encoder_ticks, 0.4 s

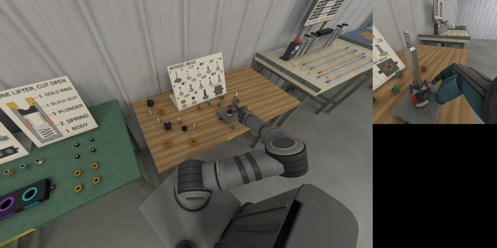R joints 135 65 59 105 35 -16 -32, 184 -538 96, 68 -18 -71, -29 -96 -3, 14, tips 13 21 105, 13 59 105, 6 36 58. Torso joints 547. Base. Camera -10 104 732, 42 -43 -80, -72 -70 0
3582,2784,2725,3239,2443,1863,1680,14,13,21,105,13,59,105,6,36,58,547,0,0,2048

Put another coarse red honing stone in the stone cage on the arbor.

3473,2369,2565,3315,2674,2127,1806,17,13,19,105,12,60,105,5,36,61,547,0,0,2048
